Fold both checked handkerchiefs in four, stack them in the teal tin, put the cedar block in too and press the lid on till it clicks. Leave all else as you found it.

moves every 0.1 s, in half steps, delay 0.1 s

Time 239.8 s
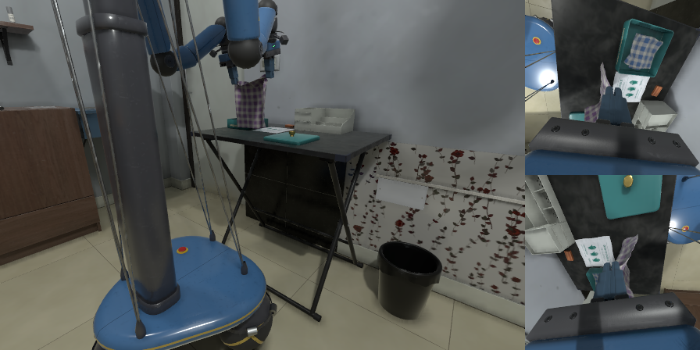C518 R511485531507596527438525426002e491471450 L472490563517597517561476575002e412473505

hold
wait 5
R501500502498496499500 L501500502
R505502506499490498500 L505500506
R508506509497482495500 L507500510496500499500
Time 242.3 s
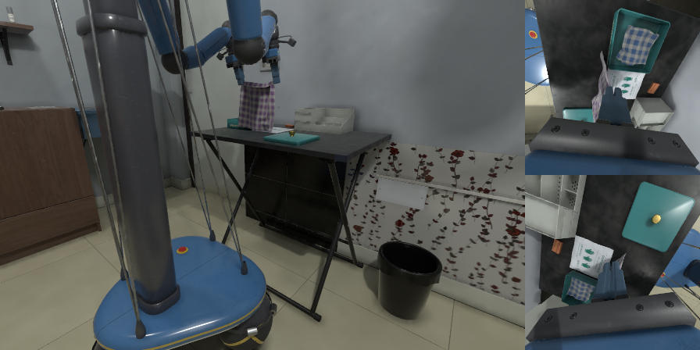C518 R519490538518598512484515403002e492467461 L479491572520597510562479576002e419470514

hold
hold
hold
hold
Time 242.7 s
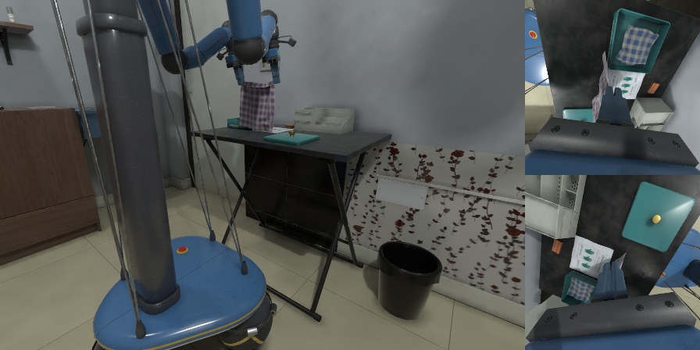C518 R519490538518598512484515403002e492467461 L479490572520597510562479576002e419470514

hold
hold
hold
hold
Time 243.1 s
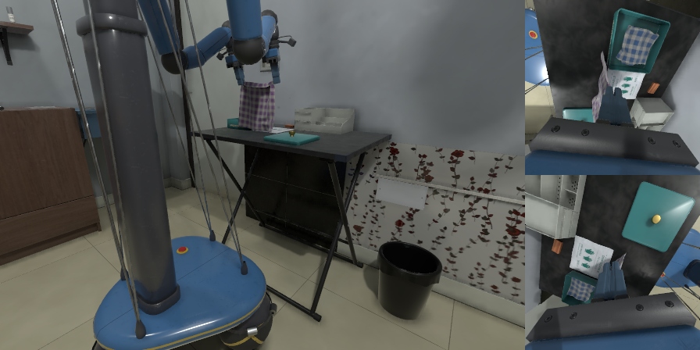C518 R519490538518598512484515403002e492467461 L479491572520597510562479576002e419470514

hold
hold
R501498502 L501500502
R504498507500502500500 L503500505499500502500
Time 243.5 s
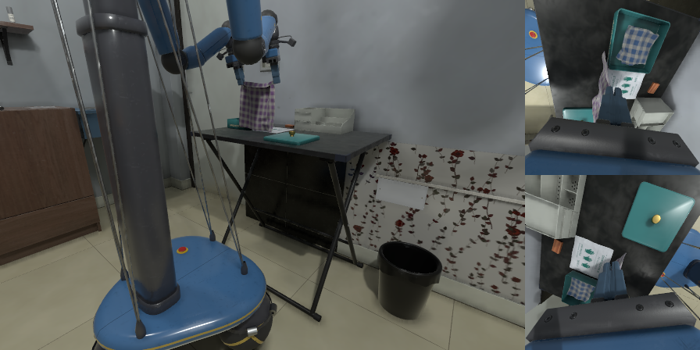C518 R519490538518598512484515403002e493467461 L479491572520597510562479576002e419470514

R509496511 L506500508498500501500
R514492517498500501500 L508502509498500501500
R513490518500498500500 L508502509
R512492516 L508500509499500502500
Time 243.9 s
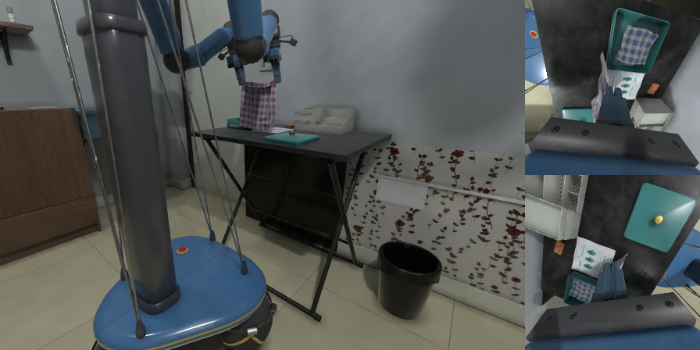C518 R521489541518598512483515403002e494466464 L480491573519598509562481576002e420470516

R508494509500500500500 L503502505
R499502498496500501500 L497508497497500503500
R473528469493500502500 L481530478494500507500
R451554444493500504500 L468552460489500509500
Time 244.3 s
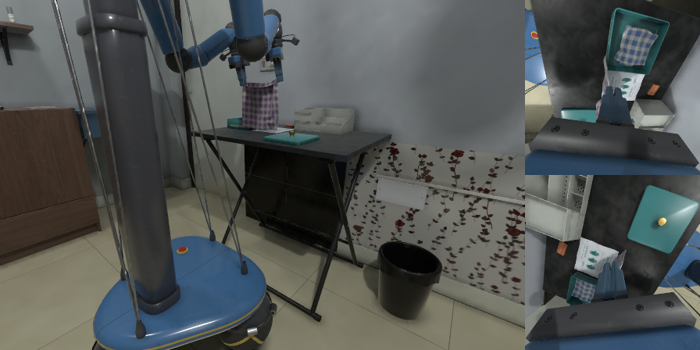C518 R523488543518598511484514402002e495465466 L481492574517598508563483576002e422469517

R449566438488502505500 L462564452485500515500
R454570443486504506500 L461568454487500517500
R459576449487506509500 L463572456492500512500
R461578454491510508500 L465574457496500507500
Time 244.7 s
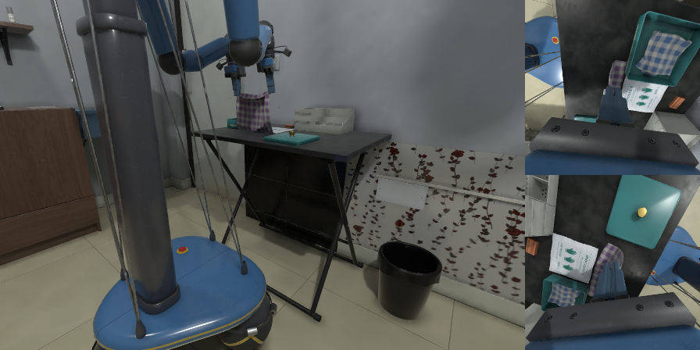C518 R511504529514599501481504402002e489470452 L472507564506600498564498577002e414472509

R461578454496512507500 L463572456501500504500
R459572453500510506500 L461566454503500503500
R459566449502510507500 L460562451501500502500
R457562446502512509500 L459556449501500502500
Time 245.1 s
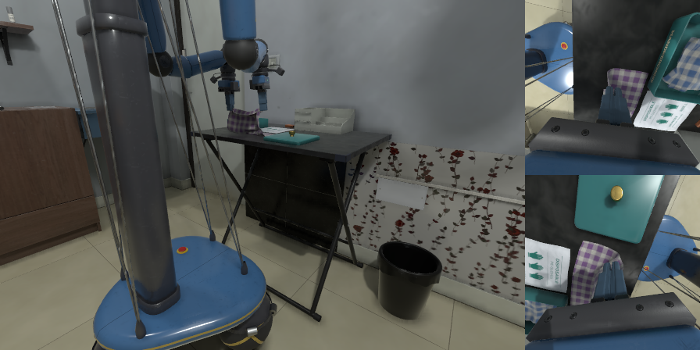C518 R504519520509600497474500403002e487473443 L465522555503600498564500577002e407474501

R457558448504514509500 L459552449503500503500
R458556450504514509500 L460552451
R466552459502512507500 L465548461501500502500
R475548470503510505500 L475544472
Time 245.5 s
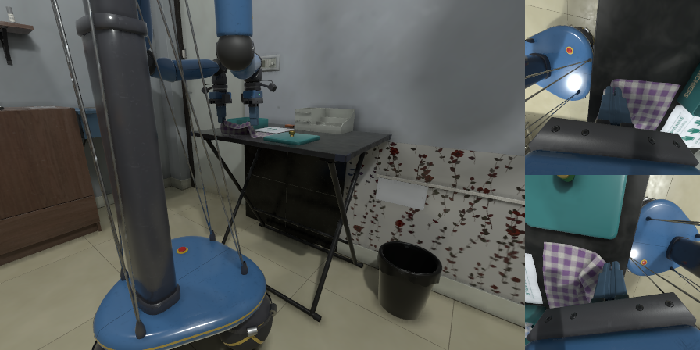C518 R494533508502600499464500407002e485474429 L456534544501600499564500577002e396474490

R488542484501508502500 L488540484
R495536494499506502500 L494536492
R499526498499506502500 L499524498
R501516498 L500514500
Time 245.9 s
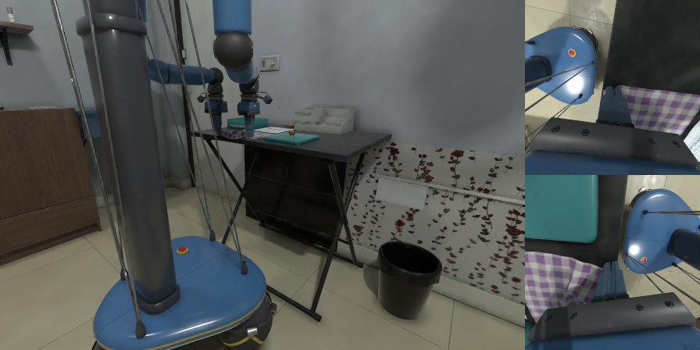C518 R490543504500600500458500409002e485474425 L452544539500600500563500577002e392473488

L500506500
hold
hold
R500500500
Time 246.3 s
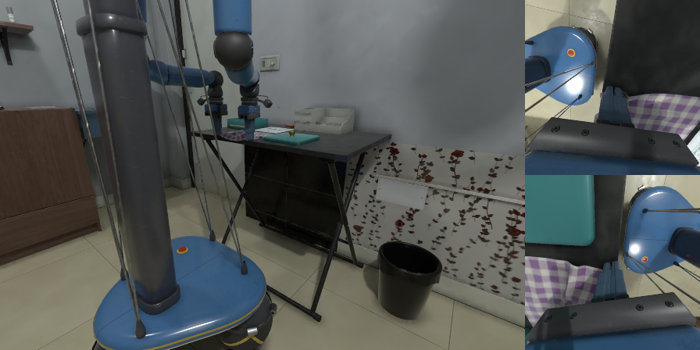C518 R491545504500600500457500410002e485474425 L452545539500600500563500577002e392473488

hold
R498500499500504500500
R497498497500508500500 L500500500
R492498491500512500500
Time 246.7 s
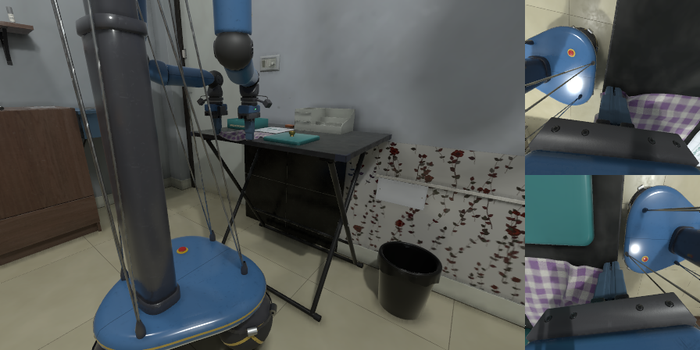C518 R490545504500600500455500411002e485474425 L452545539500600500563500577002e392473488

R489500487500518500510 L500502500500500500506
R489500488500518500507 L499502498
R492498491500512500521 L497504495500502500523
R495500494500508500500 L494504492
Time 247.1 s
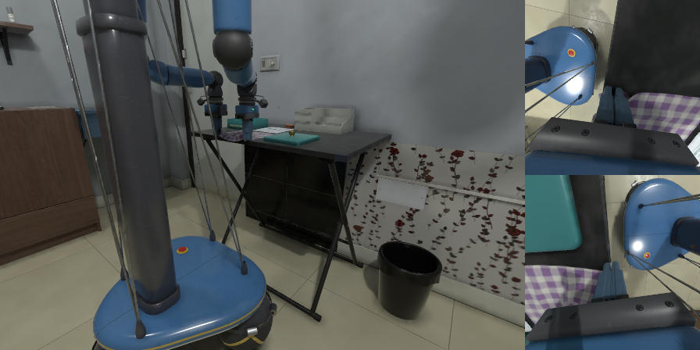C518 R488545501500600500445500417007e485474423 L452545539500600500564500577013e392473488

R495500494500506500524 L491502489500500500522
R495500494 L486502483
R495498494500502500513 L485502481500500500511
R495498494500504500500 L484502483
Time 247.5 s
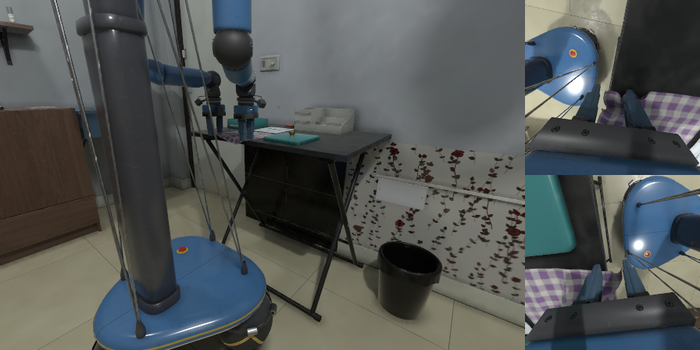C518 R487545500500600500441500419042e485474421 L449546536500600500564500577050e389472485

R497498497 L486502483
R497494497500502500500 L489500487
R497488497500504500500 L492498491
R499478498 L495484496
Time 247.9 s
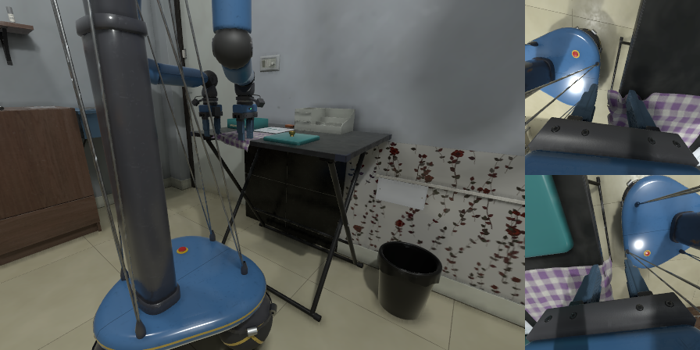C518 R486543499500600500439500421042e485474420 L447545533500600500564500577050e386472483

R502466501500502500500 L500468500
R503452503500504500500 L502448501
R505442506 L505432504
R512438518 L516428515
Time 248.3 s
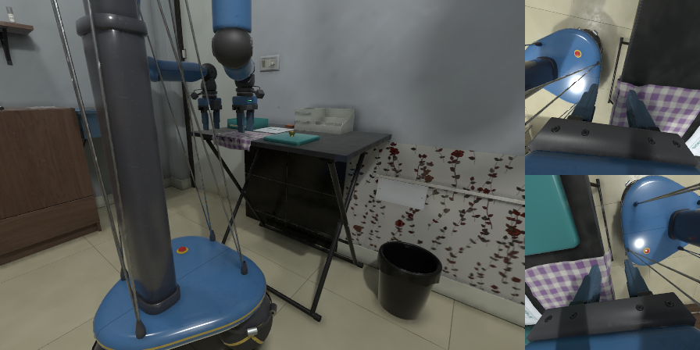C518 R487533500500600500438500422042e485474420 L447534533500600500564500577050e385472482

R521438535498502499500 L529432529499500502496
R531438557 L544434544
R542436570 L557434554500500500493
R545438575 L562436559
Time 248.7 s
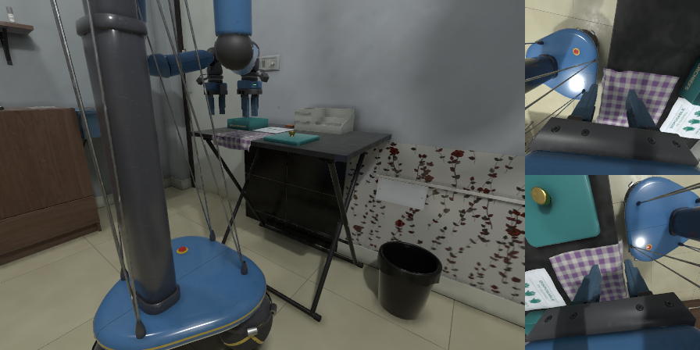C518 R492521509500600500437500422042e485474428 L454521541500600500564500577050e392473488

R542442570500502500500 L559440556500500500494
R529456550 L543454539501500498500
R516474530 L525472522503500497500
R507486512 L510486509
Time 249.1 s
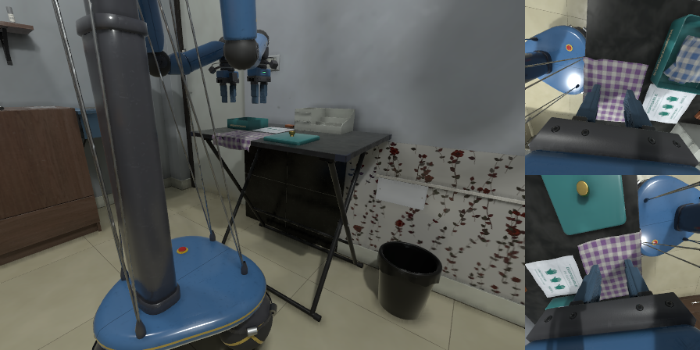C518 R501509523500600500436500423042e488472447 L466509552501600501564499577042e407474501

hold
hold
hold
hold
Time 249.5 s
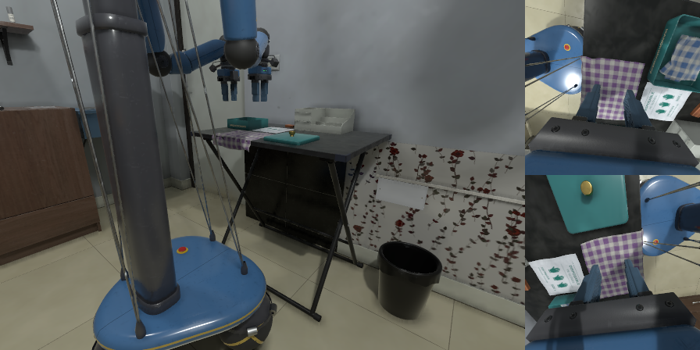C518 R501509523500600500436500423042e488472447 L466509552501600501564498577042e408474501

R499516498 L496516499
R498536493 L492534498
R495564488 L485564494499498502500
R494588484 L477590491
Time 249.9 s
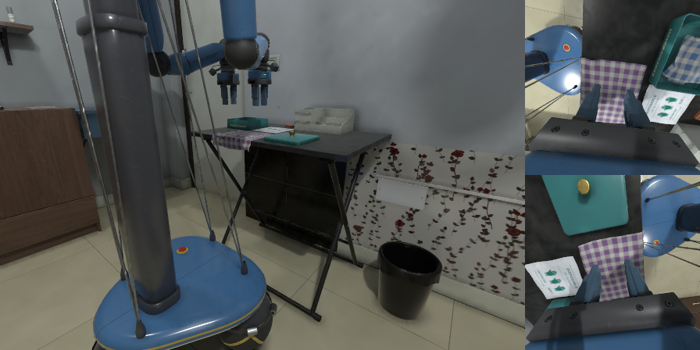C518 R500517522500600500436500423042e488472444 L465517551501600501564499577042e405474499

R495598482500498500500 L477598493
R496594486 L481594494498500499500
R496578491 L488578497
R499560496 L494560498500500500500
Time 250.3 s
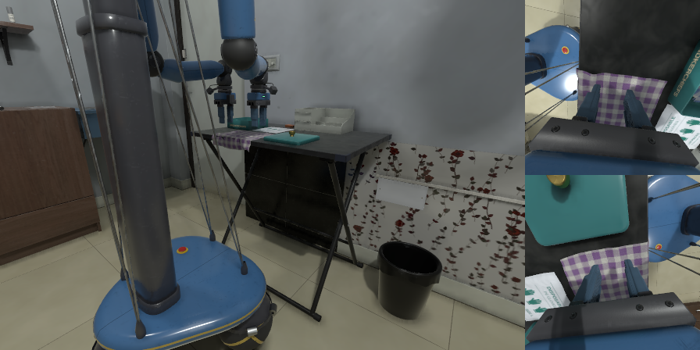C518 R499537519500600499437499422042e487473440 L460537550500600500563500577042e402474496

R501544498 L498544499
R500534500 L500534500
R500524500 L501524498
R500514500 L501514498
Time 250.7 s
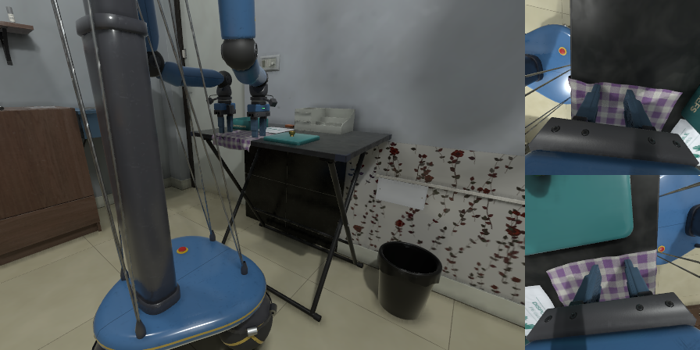C518 R499545519500600499437500422042e487473441 L460545550500600500563500577042e402474496

R500506500 L500506500
R500506500500500500493 L500506500500500500492
hold
R498506499500500500493 L501506498
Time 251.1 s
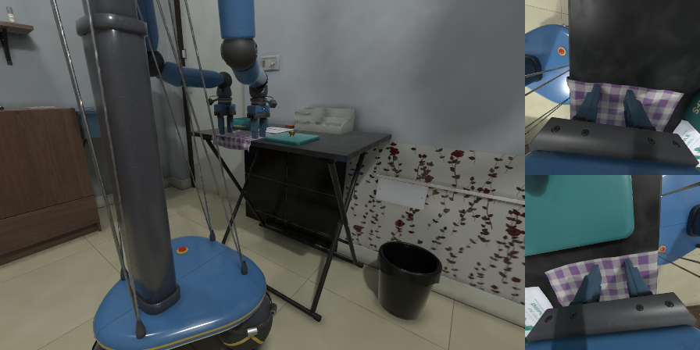C518 R499546519500600500437500422042e487473441 L460546550500600500563500577042e402474497

hold
R500506500
hold
hold
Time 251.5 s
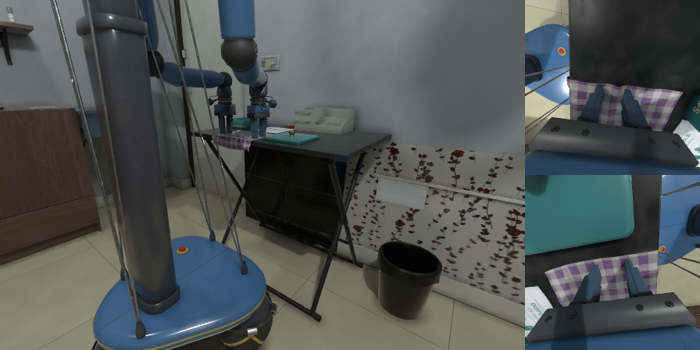C518 R499546519500600500437500422042e487473441 L460546550500600500563500577034e402474496

hold
R500506500500500500490 L500506500500500500490
hold
R500506500500500500497 L500506500500500500497
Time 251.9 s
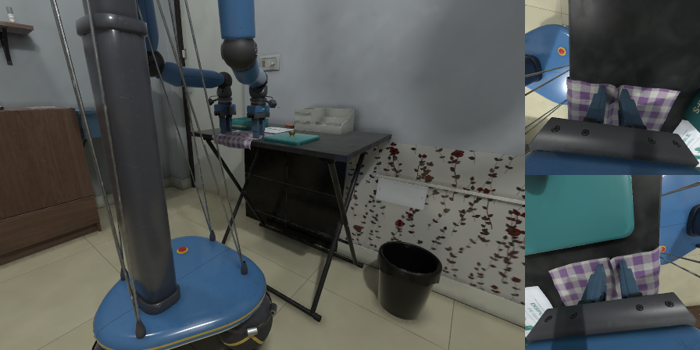C518 R499546519500600500437500422025e487473441 L460546550500600500563500577025e402474496

hold
R500506500500500500490 L500506500500500500490
L501506498
R498506501500500500497
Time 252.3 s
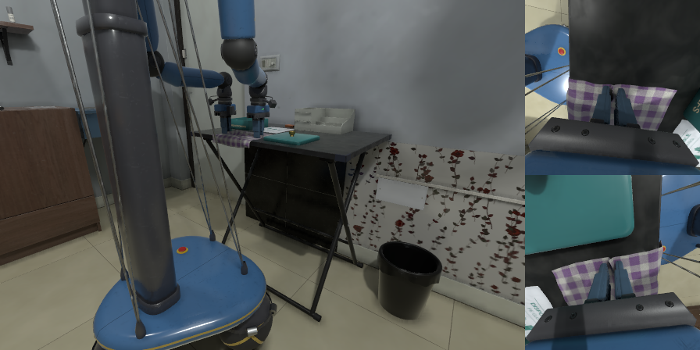C518 R499546519501600500437500422014e487473442 L461546550500600501563500577013e402474496

hold
R500506500499500502494 L501506498498500499494
R500506500499500502494 L501506498498500499494
L500506500500500500495
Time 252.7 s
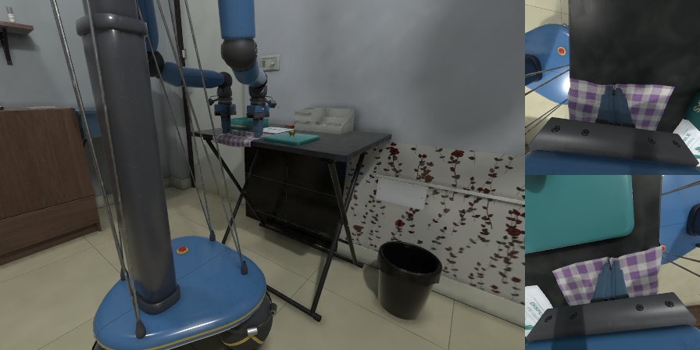C518 R499546519500600500437500422002e487473442 L461546550500600500563500577004e402474496

hold
L501506498
hold
hold
hold
